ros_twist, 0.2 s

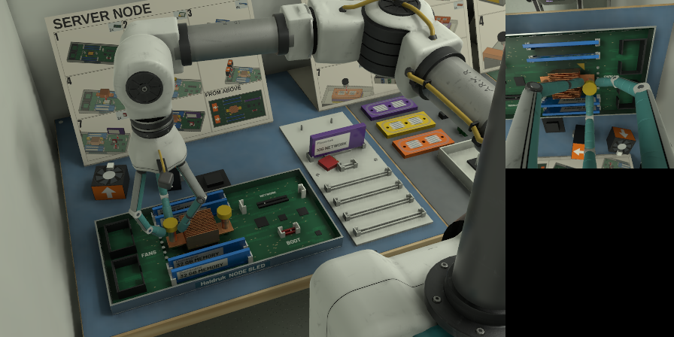R 463 184 909, 0 0 -100, 54 84 0, 24, tips 0 -18 200, 16 9 200, -16 9 200. Camera -167 242 1575, 71 -23 -66, -33 -94 -2

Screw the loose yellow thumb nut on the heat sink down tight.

twist: {linear: {x: 0.001, y: -0.002, z: -0.008}, angular: {x: -0.01, y: -0.03, z: -1.34}}
gripper: {position: 0.008}
thumb: {thumb_x: 0.000, thumb_y: -0.007, thumb_z: 0.000}
index: {index_x: 0.014, index_y: 0.005, index_z: 0.000}
middle: {middle_x: -0.009, middle_y: 0.010, middle_z: 0.001}
